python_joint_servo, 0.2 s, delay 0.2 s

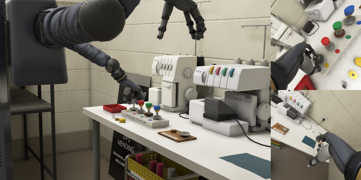R joints 92 91 -52 129 92 -92 39, 380 -362 1138, 0 0 -100, 100 0 0, 96, tips 15 -12 123, 21 106 124, 4 106 125, -13 107 122, -28 104 102. L joints 89 64 -119 98 61 -27 37, 556 324 796, 0 0 -100, -95 31 0, 14, tips 18 -27 107, 17 -66 108, 7 -45 62, -10 -42 56, -22 -42 51. Torso joints 658. Base. Camera -169 -1252 1134, 42 90 -15, 91 -42 1
right.servo_j([1.607, 1.588, -0.908, 2.259, 1.612, -1.608, 0.676])
right.gripper.move(0.096)
right.move_thumb(0.015, -0.012, 0.123)
right.move_index(0.021, 0.106, 0.124)
right.move_middle(0.004, 0.106, 0.125)
right.move_ring(-0.013, 0.107, 0.122)
right.move_little(-0.028, 0.104, 0.102)
left.servo_j([1.556, 1.110, -2.080, 1.714, 1.057, -0.469, 0.640])
left.gripper.move(0.014)
left.move_thumb(0.018, -0.027, 0.107)
left.move_index(0.017, -0.066, 0.108)
left.move_middle(0.007, -0.045, 0.062)
left.move_ring(-0.010, -0.042, 0.056)
left.move_little(-0.022, -0.042, 0.051)
torso.move(0.658)
base.move(0.000, 0.000, 0.000)

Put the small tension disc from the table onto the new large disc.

left.servo_j([1.504, 1.091, -2.069, 1.684, 1.007, -0.438, 0.677])
left.gripper.move(0.013)
left.move_index(0.018, -0.065, 0.108)
left.move_little(-0.021, -0.041, 0.052)
